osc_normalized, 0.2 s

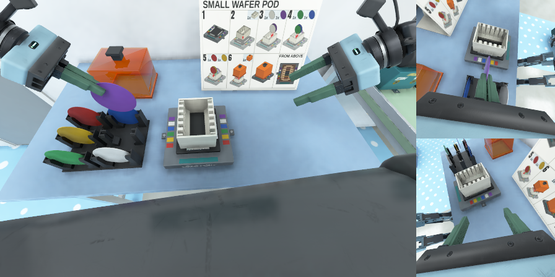R 446 -266 1007, 20 68 -70, 96 -28 0, 78. L 494 207 1019, -5 -63 -78, -100 8 -1, 1. Base. Head -8 60. Camera 193 -9 1255, 49 -7 -87, -14 -99 0

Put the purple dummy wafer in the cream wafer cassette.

[0.000, 0.000, 0.000, 0.000, 0.000, 0.000, -0.42, 0.124, -0.272, 0.002, 0.002, -0.001, 0.013, 1.00, 0.000, 0.000, 0.000, 0.000, 0.000]
